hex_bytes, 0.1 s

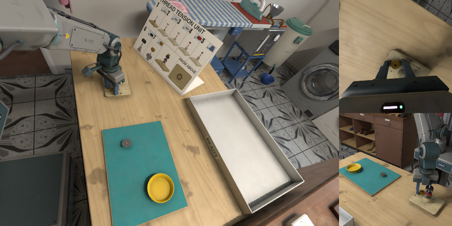R -126 569 483, 1 100 -1, -79 1 61, 38. Camera 598, 19 81 56, 97 -23 0

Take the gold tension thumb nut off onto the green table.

7FE801805800800800E0D
